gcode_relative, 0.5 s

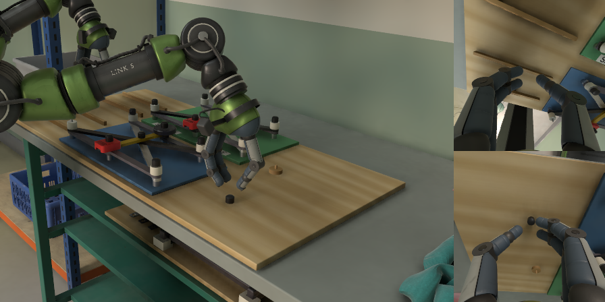R 407 -468 60, 0 0 -100, -20 98 0, 21, tips 0 -20 145, 12 19 147, -12 19 147. L 476 111 106, -1 0 -100, 26 -97 0, 21, tips 0 20 145, 12 -19 146, -12 -18 146. Base. Camera -161 -1029 429, 65 66 -37, 72 -69 4

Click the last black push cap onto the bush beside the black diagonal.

T1 G91 G1 X0.9 Y0.7 Z-11.6 A0.0 B0.0 C0.0 S21.5
T2 G91 G1 X0.0 Y0.0 Z0.0 A0.0 B0.0 C0.0 S21.0
